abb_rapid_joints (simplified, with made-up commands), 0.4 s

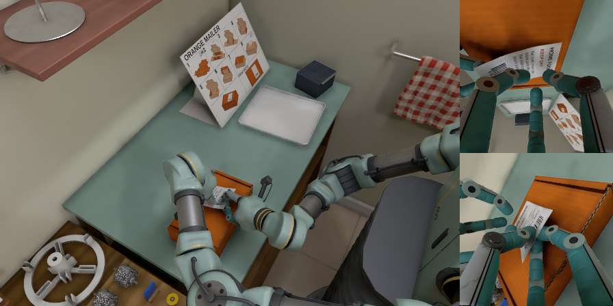R joints 43 -1 -72 97 30 -139 -60, 553 20 106, 83 -29 -48, -51 -3 -86, 0, tips 0 -9 146, 6 3 146, -6 3 146. L joints 75 21 -76 72 -118 84 55, 617 33 124, 10 -42 -90, 85 51 -14, 20, tips 0 18 147, 15 -9 147, -16 -9 147. Torso joints 409. Base. Camera 277 467 933, 33 -55 -76, -86 -51 -1
T_ROB_R: MoveAbsJ [43.1,-1.4,-71.8,97.1,30.2,-138.7,-59.8], v10, fine, tool0;
T_ROB_R: g_MoveTo 0.0;
T_ROB_R: Set_thumb [0.0,-8.7,145.9];
T_ROB_R: Set_index [5.7,3.5,145.8];
T_ROB_R: Set_middle [-5.6,3.0,145.6];
T_ROB_L: MoveAbsJ [75.1,20.9,-75.8,71.7,-118.3,84.4,55.0], v10, fine, tool0;
T_ROB_L: g_MoveTo 20.0;
T_ROB_L: Set_thumb [0.0,18.1,146.7];
T_ROB_L: Set_index [15.4,-9.0,146.7];
T_ROB_L: Set_middle [-15.5,-9.1,146.7];
Set_torso [409.0];
Set_base [0.0,0.0,0.0];

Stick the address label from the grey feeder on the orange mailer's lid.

T_ROB_R: MoveAbsJ [42.0,-3.8,-65.2,95.3,37.8,-142.1,-64.6], v80, fine, tool0;
T_ROB_R: Set_thumb [0.0,1.4,140.6];
T_ROB_R: Set_index [-7.1,-3.9,137.3];
T_ROB_R: Set_middle [6.5,-3.7,137.7];
T_ROB_L: MoveAbsJ [72.1,18.5,-76.2,69.4,-119.5,81.1,55.8], v100, fine, tool0;
T_ROB_L: g_MoveTo 20.3;
T_ROB_L: Set_thumb [0.0,17.9,147.0];
T_ROB_L: Set_index [15.7,-9.3,146.8];
T_ROB_L: Set_middle [-16.1,-9.1,147.0];
Set_base [0.1,0.0,0.0];
